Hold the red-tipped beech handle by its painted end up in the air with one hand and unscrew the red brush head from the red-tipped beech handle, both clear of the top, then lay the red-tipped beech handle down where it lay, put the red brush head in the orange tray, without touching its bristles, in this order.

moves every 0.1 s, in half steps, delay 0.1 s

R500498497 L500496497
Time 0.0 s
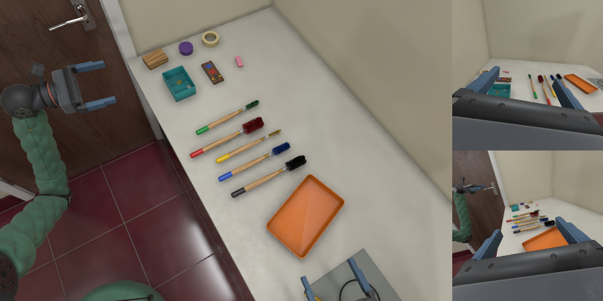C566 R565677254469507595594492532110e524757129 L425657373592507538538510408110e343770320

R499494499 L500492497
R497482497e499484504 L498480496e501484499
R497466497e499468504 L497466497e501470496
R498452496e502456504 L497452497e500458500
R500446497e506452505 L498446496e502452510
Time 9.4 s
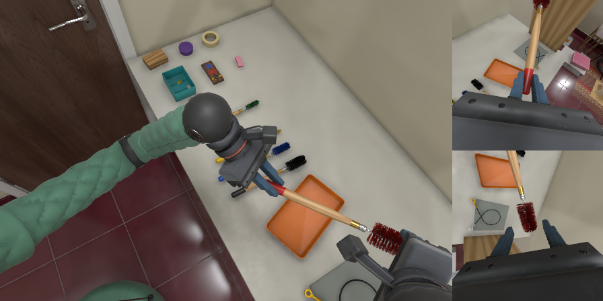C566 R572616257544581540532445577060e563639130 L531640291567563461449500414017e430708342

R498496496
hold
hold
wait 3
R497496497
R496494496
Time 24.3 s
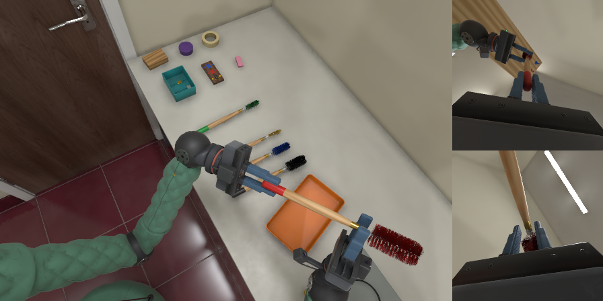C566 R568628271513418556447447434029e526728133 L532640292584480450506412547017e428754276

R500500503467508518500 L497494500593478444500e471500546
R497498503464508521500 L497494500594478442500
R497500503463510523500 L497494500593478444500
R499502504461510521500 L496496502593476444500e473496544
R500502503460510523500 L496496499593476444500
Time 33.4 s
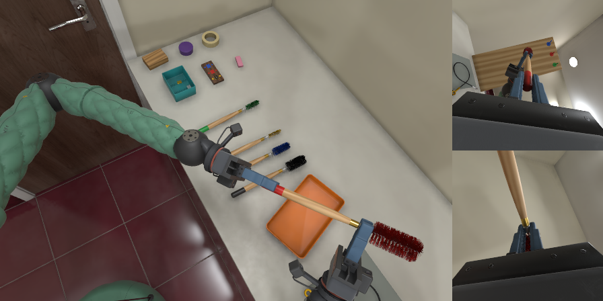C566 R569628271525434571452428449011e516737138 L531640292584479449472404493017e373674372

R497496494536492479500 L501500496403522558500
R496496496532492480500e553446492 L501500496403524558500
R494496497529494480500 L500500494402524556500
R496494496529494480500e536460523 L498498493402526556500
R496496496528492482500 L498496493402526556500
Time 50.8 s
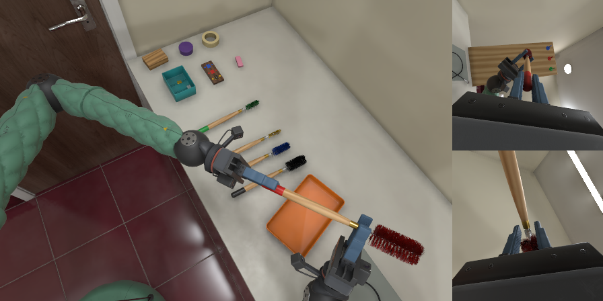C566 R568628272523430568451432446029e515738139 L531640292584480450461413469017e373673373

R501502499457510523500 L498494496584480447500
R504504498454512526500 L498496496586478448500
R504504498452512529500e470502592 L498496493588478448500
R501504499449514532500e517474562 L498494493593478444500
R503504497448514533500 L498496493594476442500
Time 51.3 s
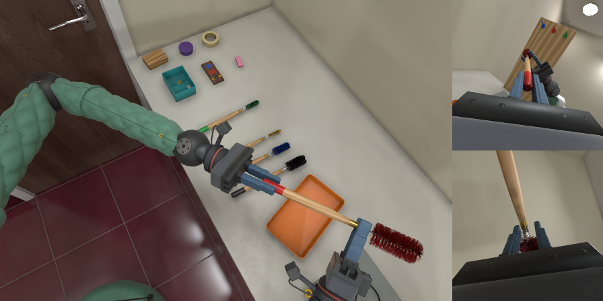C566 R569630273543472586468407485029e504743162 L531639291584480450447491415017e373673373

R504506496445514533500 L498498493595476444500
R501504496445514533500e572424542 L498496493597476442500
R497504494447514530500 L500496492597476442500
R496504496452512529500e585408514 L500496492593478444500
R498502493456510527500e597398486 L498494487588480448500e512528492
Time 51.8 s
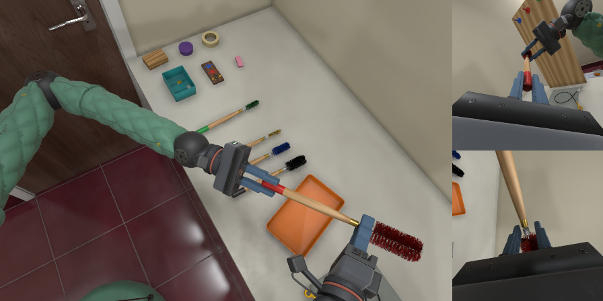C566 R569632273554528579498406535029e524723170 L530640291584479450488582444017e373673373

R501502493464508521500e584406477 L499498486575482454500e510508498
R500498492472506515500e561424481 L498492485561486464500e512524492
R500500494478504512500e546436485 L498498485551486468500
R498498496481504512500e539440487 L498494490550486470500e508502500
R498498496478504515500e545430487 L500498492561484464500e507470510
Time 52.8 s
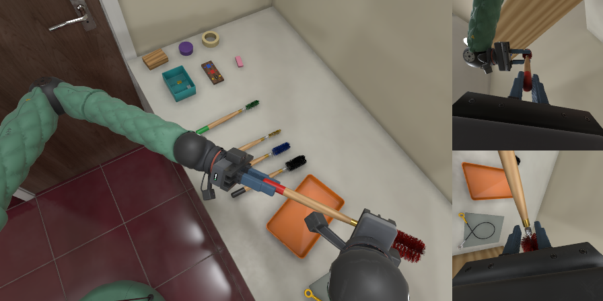C566 R570634271545578544530441575029e552682161 L531641291584479450553550568017e373676372

hold
hold
R499496499501500499472
hold
hold
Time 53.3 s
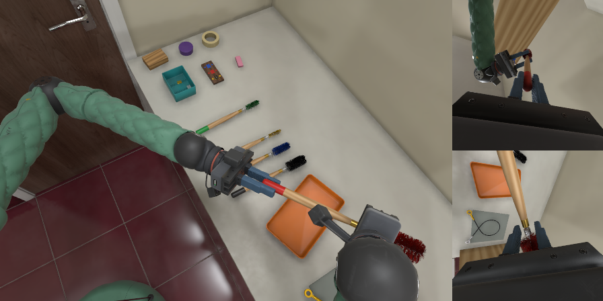C566 R570633271544581540532445577020e553678161 L531641291584479450554536576017e373676372

R498496496
hold
R500496497507498495500e502504483 L498496496475506515500
R500494500519494488500 L497496497434516540500
R499492499530492482500 L498496496409522555500
R500494497535492480500 L498494496403522558500
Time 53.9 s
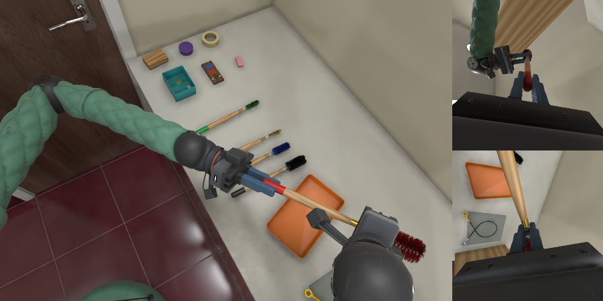C566 R570633271547574548527436572011e552682155 L531640291584479450550568554017e373673373

R499494499530492482500 L498494496414518552500
R500494500526492483500 L498496496429516541500
R499494501525494485500 L500496497439512536500e510510498
R499494499526494486500 L500494497439512536500e511528491
R499494499535492480500 L500496497425516546500e510522493
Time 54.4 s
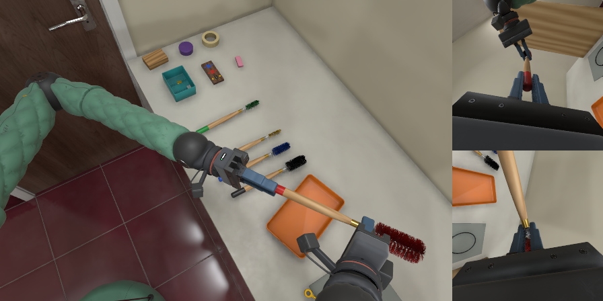C566 R570632272553551568511416554011e548694145 L530640290584479449515598485017e373675372

R499490499543490474500 L501496501410520553500
R497490497548488471500 L501496501403522558500e506500500
R497490497553488470500 L501498501402522559500
R499490499554486468500 L500498503402522559500
R497488497555484467500e418602492 L500496500403522558500
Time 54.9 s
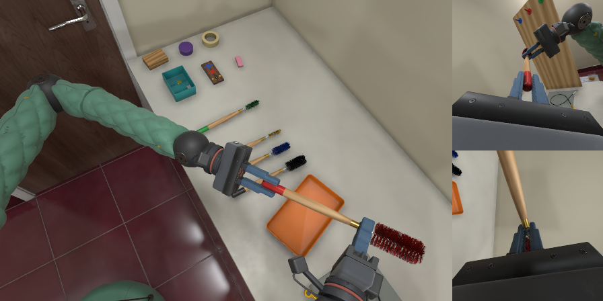C566 R570631272552504585484402514011e534718135 L531639291584480450462545419017e373673373

R497490494557484468500e398612525 L501496499403522558500
R497492494557486468500e394604544 L500494497402522556500
R497492494554488468500e424570536 L501496499402522554500
R497492492554488468500e464530510 L501496499400522555500
R498492490551488471500e511492485 L503496497403522555500
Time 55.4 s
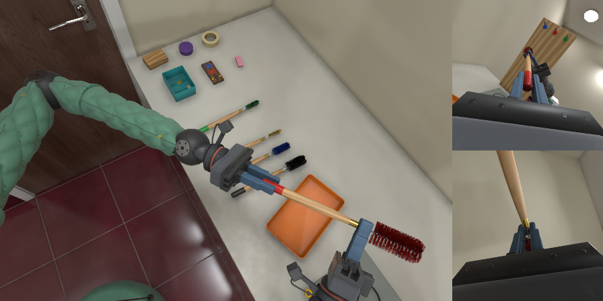C566 R569629272533449579457417464011e514739140 L531640292584480449448443436017e373673373

R498494490550490472500e547460470 L503496497400522558500
R498494493546490474500e565440470 L501498496400522558500
R498494493540490477500 L500498497400522558500
R497494494536492479500e543456512 L498498496402524556500
R497496494535492480500 L498498496402524556500
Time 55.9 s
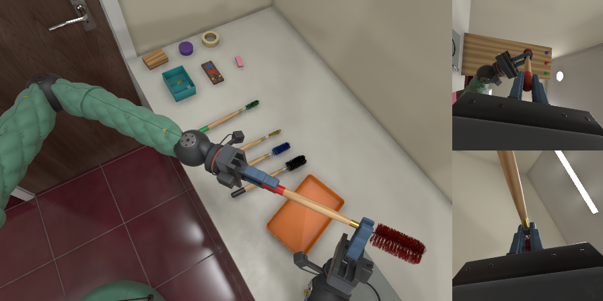C566 R569628271511417554447449432011e524729135 L531640292584480450486402516017e373673372

R497494494532492480500e534462534 L497498494402526556500
R497496494526494483518e532460530 L497496494414524549500
R498496496517496491500 L497496494446516529500
L498494496
R499496499501500499500
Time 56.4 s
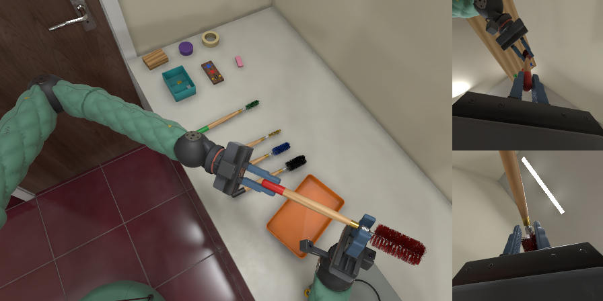C566 R568628270495405531446476419029e531721141 L531641292584479450534448578017e373675372

R500496497497502500500 L498494496511498494500
R497498500486504509500 L499496499543488474500
R496500502475506515500 L499496499579480453500
R496500502470508518500 L500494497593478444500
R499500501465508520500 L500492497593476444500
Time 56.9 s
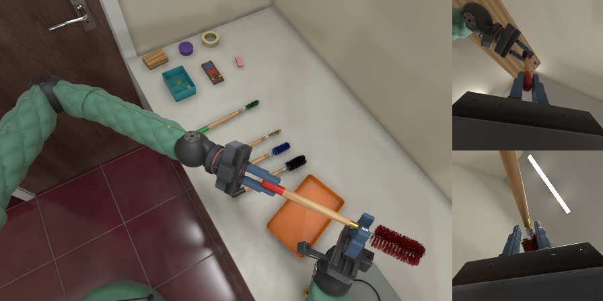C566 R568628271503410543446463425029e529724135 L531640292584479450510415552017e373674372

R501500501464508521500 L499494499593476444500
R501500501461510524500 L499494499594476445500
R500500503461510524500 L499494499590478447500
R499500501460510523500 L498494496584480450500
R499500501457510523500e409566601 L498496496580480451500
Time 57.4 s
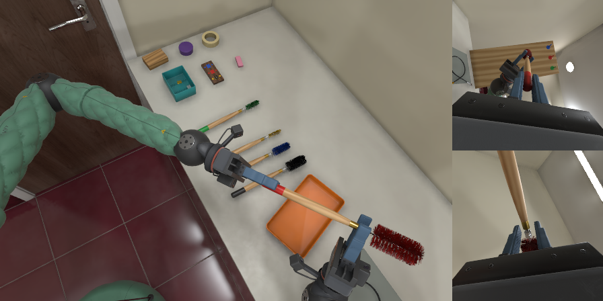C566 R568628272523430567451432446029e518735136 L531640292584480450463411474017e373673373

R500504500457510526500e429542603 L497496494581480450500
R504504498454512529500e467510583 L498494493584480450500
R506504497449514532500 L498494493590478447500
R504502496446514532500 L498494493591478445500
R500506497445514533500 L498496493593478444500
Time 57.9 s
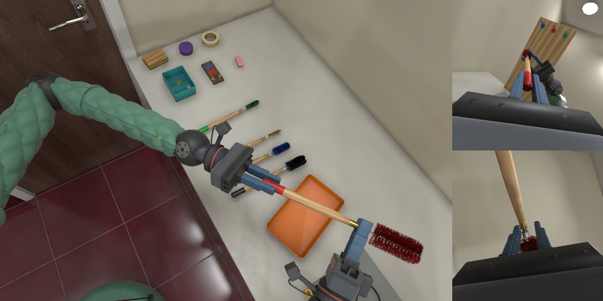C566 R569630273543472586468406485029e503744160 L531639292584480450447482417017e373672373

R500506497445514533500 L500496492594478442500
R500504494446514532500 L500498492593476444500e510516495
R500502494452512529500e576418527 L498496490583478451500
R497500494464508521500e571426503 L497492486566484460500e511518494
R498500493471506517500e565432486 L499492483554488468500e515538489
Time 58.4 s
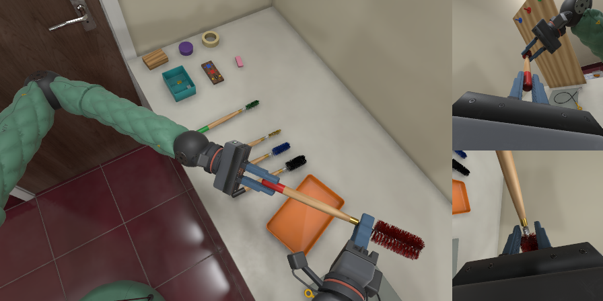C566 R570632273554528579497406535029e521725171 L531640292584479450480573435017e372669374

R500502494472506515500e563432482 L499498486551488468500e513516495
R498500496470506518500e568414479 L498494487565484462500e510502498
R500502494464508521500e577396473 L497502489584478450500e508506500
R500498492464508521500e575386474 L500498494593476444500
R500498492466508523500e563392479 L498498496593476444500
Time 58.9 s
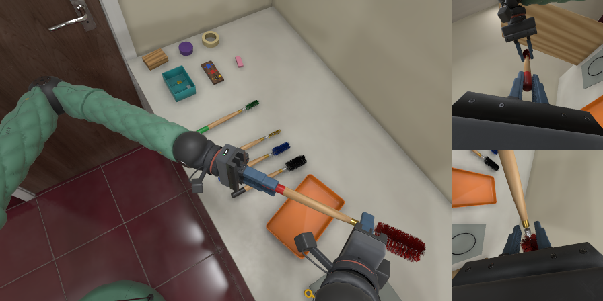C566 R570633272551561561517423562029e544697163 L531640291584479450523597499017e373677372

R500498492467508521500e550400487 L498498496593478444500
R498498493470506518500e537414496 L500498497590478447500
R498498493481504512500 L500498497561484464500
Re506482503 L498498496525494485500
R497498497499500501500
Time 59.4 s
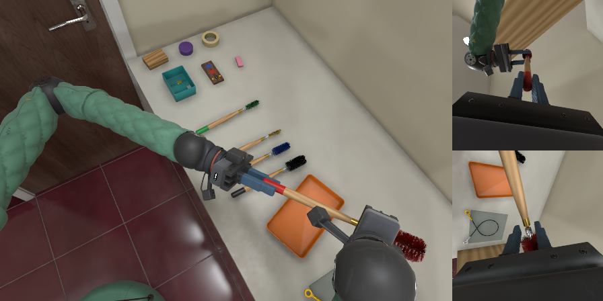C566 R570633270544580540532444577029e553678161 L531641291584479450552555565017e373676372

hold
R499496499500500500472
hold
hold
hold
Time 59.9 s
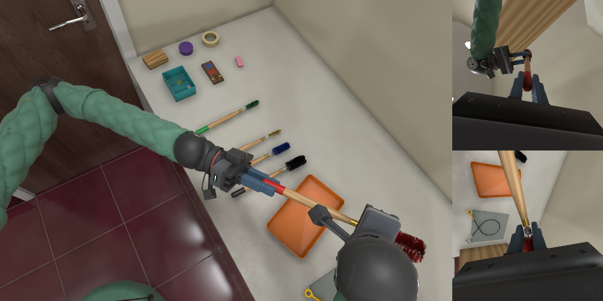C566 R570633271544581539532445577011e553678161 L531641291584479450552555565017e373676372

L500496497497500503500
R500496497512496492500e502508474 L498496496465508520500
R499496499526492486500 L498494496427518544500
R500494497535492480500 L497492494406522555500
R499494499539490479500 L498492496400522558500
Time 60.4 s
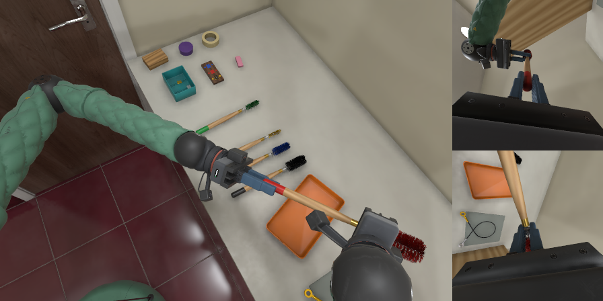C566 R570633271547575548527437573010e553680156 L531641291584480449545578544017e373674372

R499494501537490477500 L500496497406520555500
R499494501537490477500 L500494497416520550500
R499492501536492479500 L500494497425516543500
R499492499532492480500e469564472 L501494496438514538500
R497494497528494482500 L501498496446512532500e511530491
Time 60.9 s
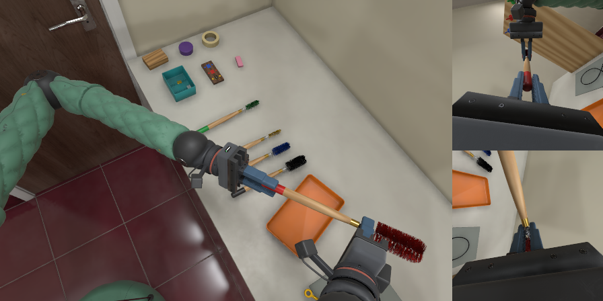C566 R570632272553544572507413548011e548696144 L530639291584480449500593463017e373672373

R497492497528494485500 L500494497453510530500
R497494500530492482500 L500500497446512532500
R499488501544488476500 L500494500427516544500
R497490497554486468500 L501498499410520553500
R497488494559486465500e411610494 L501496496406524558500
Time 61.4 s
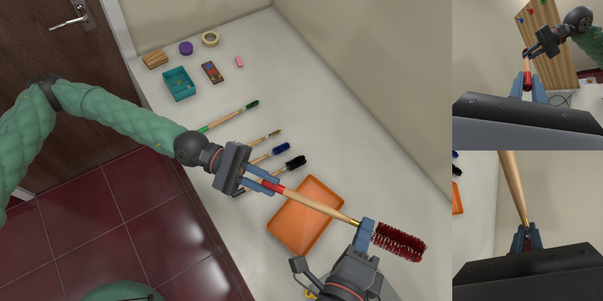C566 R570631273551505586485402515011e534718135 L531639292584479450462543418017e373672373

R496490496561484464500e391618527 L500498497402524556500
R496490496561484464500e396602542 L500494497402524556500
R497492494561486466500e430562528 L501494499403522555500
R497492492557486468500 L503494497402522554500
R498492490554488468500e525480479 L503496494400522555500
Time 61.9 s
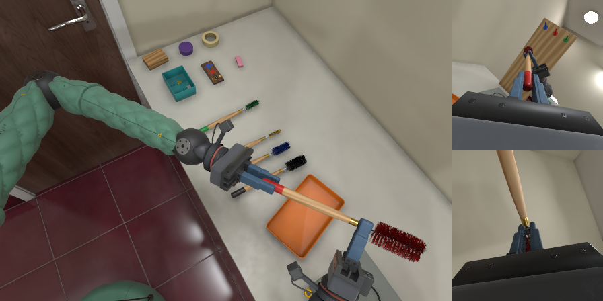C566 R569629272531444577456420460010e515738139 L531640292584481450449441437017e373672373

R498494490551490471500e550456478 L503498494399524556500
R497494492548490474500e566438482 L503498497400524558500
R495494493541490476500e559440500 L500498497402524556500
R496496496537492477500e539456525 L498500496403524558500
R494496495533492479500e534460534 L498500496403524558500
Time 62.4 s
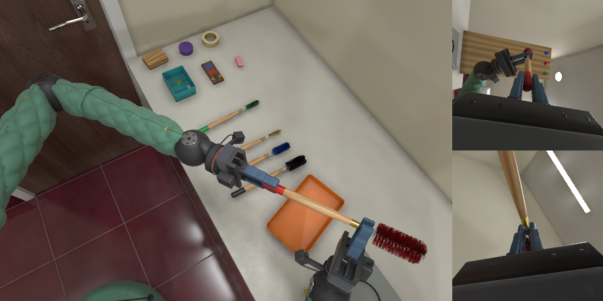C566 R569628271506412547446458427010e527726137 L531640292584479450492404527017e373674372

R494496495529492480518e537456531 L497498494413522550500
R497496497515496489500e526470519 L500496494453514527500
hold
R500496497501500499500
R500496497496500502500 L497496497512496492500
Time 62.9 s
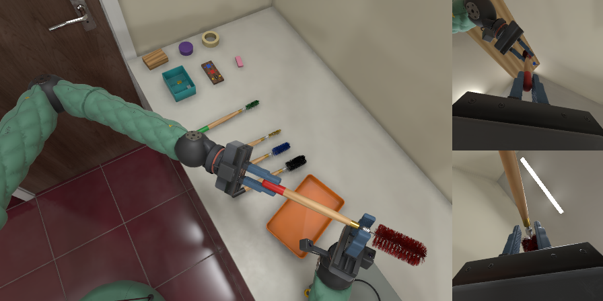C566 R568628270495405531446476419028e532721140 L532640292584479450524431568017e373674372

R496498502483504509500 L499496499550488470500
R496500502471508517500 L499496499584480450500
R499500501464510521500 L498494496598476441500
R501498501463510523500 L498492496597476442500
R501500501459510524500 L499494499599476439500
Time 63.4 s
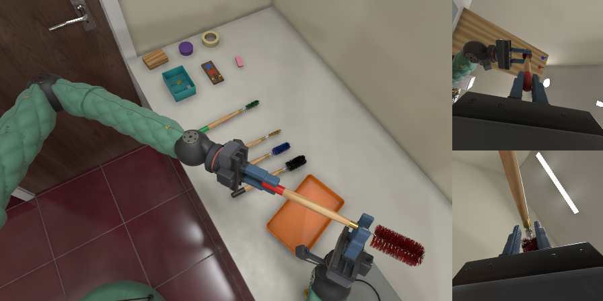C566 R568628271506412548446457428028e529724134 L531640292584480450491403524017e373674373

R500500503457510526500 L497494497595476441500
R499500501460510523500 L498494496581480450500
R499502501463508523500e404576599 L498494496572482457500
R500502500461508524500e417554605 L498496496573482456500
R501504499454512526500e455520584 L497496494579480453500
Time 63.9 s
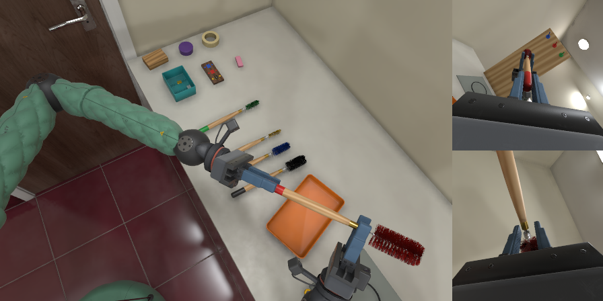C566 R568629273528440575455423455028e510742145 L531639292584480450450435442017e373673373

R504504498449514529500e499488557 L498496493583480451500
R506504497445514533500e536464544 L500494492590478447500
R504506496445514533500 L500494492588478445500
R500504497449514532500 L498496493586480448500
R499502499452514529500 L500496492580482451500
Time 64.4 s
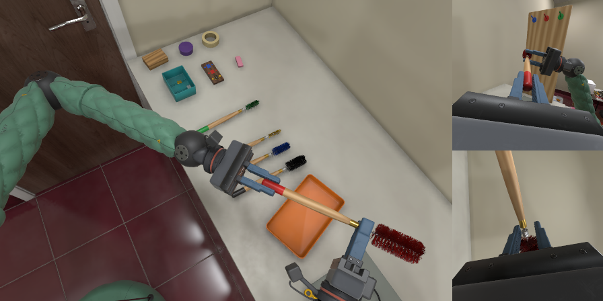C566 R570631272548490587477403502028e510739160 L531639291584479450455523414017e373672373

R498504496459510524500 L498494490566484460500e512536490
R500502494470508518500 L500496489550488470500e508496500
R498500496476506514500 L498494487541490476500e507486504
R498500496481504512500 L497496486536492479500e507492501
R498498496482504511500 L497496489534492477500e504494501
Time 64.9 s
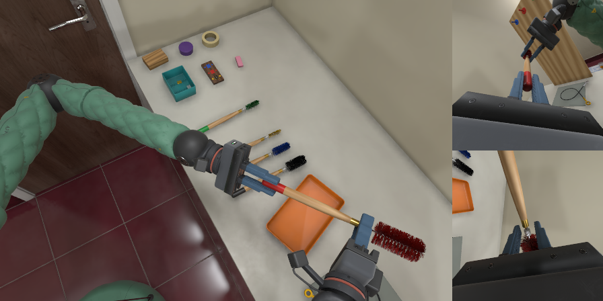C566 R570632272554531578499407537028e525722168 L531640291584480450485580443017e373675372

R497498497481504512500e537456499 L498498490536490476500e507492504
R498500496472506515500e563426482 L498498493555486467500
R501500493464508521500e581398474 L500498494580480451500
R501500490461508524500e580386476 L500498494591476445500
R501498490461510524500e571382479 L500498497595476444500
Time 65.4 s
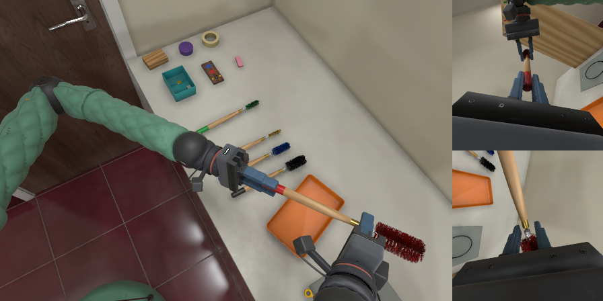C566 R570633272552558563515421559028e542700164 L531640291584479450521598494017e373676372

R500498492463508523500e560386482 L499500499597476442500
R498496493465508520500e549392485 L499498499598476441500
R498498493476506514500e529428492 L498498496568484459500
R498496493490502507500 L498496496529494483500
L498496496506498497500
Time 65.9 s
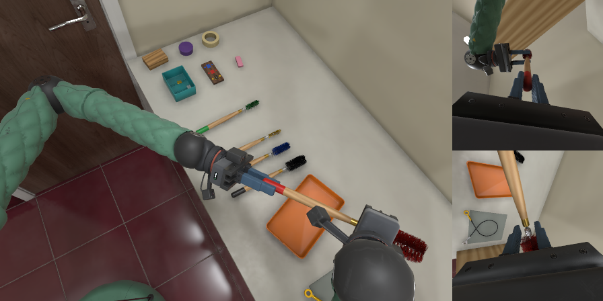C566 R570633271545580540532444576028e553678160 L531640291584479450552557563017e373675372

hold
hold
R499498499500500500472
hold
hold
